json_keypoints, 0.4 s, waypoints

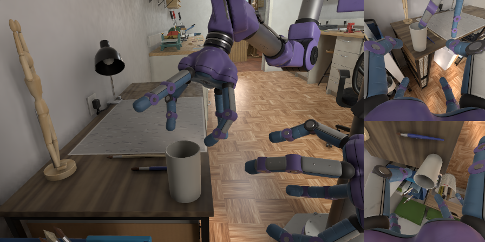R 727 -216 147, 52 3 -85, -7 100 0, 92, tips 0 -55 179, 143 0 161, 0 56 179, -146 0 158. L 689 -30 94, 20 -91 -37, -64 -41 66, 144, tips 0 82 179, 82 0 179, 0 -82 179, -82 0 179. Camera 1024 119 361, -59 -71 -39, -75 66 -6
{"right": {"points": [664.0, -219.9, 249.7, 730.3, -271.8, 147.4, 723.0, -160.0, 147.4], "thumb": [0.0, -55.4, 179.2], "index": [142.8, 0.0, 160.5], "middle": [0.1, 56.2, 179.0], "ring": [-145.8, 0.0, 157.8]}, "left": {"points": [664.6, 79.2, 138.6, 636.5, -63.0, 148.0, 740.6, 3.8, 40.4], "thumb": [0.0, 81.7, 178.8], "index": [81.8, 0.0, 179.0], "middle": [0.1, -81.8, 179.0], "ring": [-81.8, 0.0, 179.0]}}

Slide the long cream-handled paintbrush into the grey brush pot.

{"right": {"points": [702.4, -228.7, 252.5, 757.1, -278.2, 150.6, 764.0, -203.3, 145.8], "thumb": [0.0, -35.3, 166.0], "index": [146.7, 0.0, 156.8], "middle": [0.2, 37.7, 167.9], "ring": [-145.3, 0.0, 157.9]}, "left": {"points": [683.8, 28.3, 138.5, 655.5, -114.1, 146.4, 760.1, -46.3, 39.7], "thumb": [0.0, 81.4, 179.7], "index": [81.5, 0.0, 179.0], "middle": [0.1, -81.4, 179.0], "ring": [-81.4, 0.0, 179.0]}}
